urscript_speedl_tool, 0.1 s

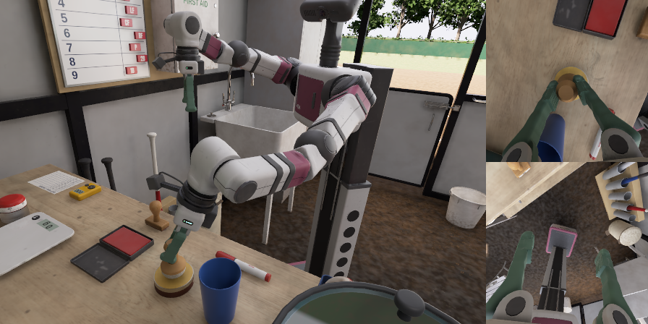R -153 189 844, 0 100 0, -26 0 97, 100. L -122 386 439, -40 92 0, -1 0 100, 21. Camera 476, 2 41 91, 100 -4 0

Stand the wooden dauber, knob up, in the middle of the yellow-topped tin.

speedl(in_tool([0.000, 0.000, 0.000, 0.00, 0.00, 0.00]), a=5) # right
rq_move(0) # right
speedl(in_tool([-0.012, 0.004, 0.025, -0.03, 0.08, -0.01]), a=5) # left
rq_move(101) # left
